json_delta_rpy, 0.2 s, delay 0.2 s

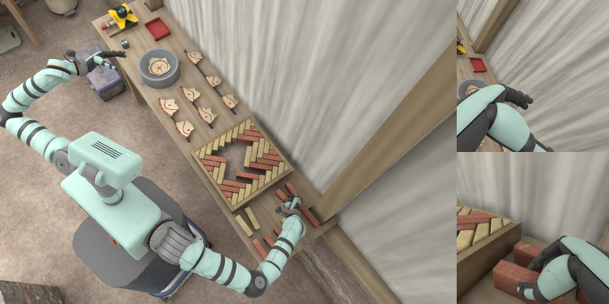R 507 -397 845, 10 62 -77, 99 -16 0, 10, tips 13 24 104, 13 56 105, 5 37 59. L 377 332 1323, 56 -82 -10, -74 -55 38, 81, tips 13 10 103, 18 -89 104, 3 -89 105. Base. Camera 20 -487 2343, 30 26 -92, 65 -76 0

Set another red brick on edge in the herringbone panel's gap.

{"right": {"position": {"x": 0.5, "y": 2.2, "z": 32.7}, "rotation": {"roll": 0.0, "pitch": 0.0, "yaw": 0.5}, "grip": 0.00, "middle": {"middle_x": 0.1, "middle_y": 0.1, "middle_z": -3.0}}, "left": {"position": {"x": -0.1, "y": -0.3, "z": 0.3}}}
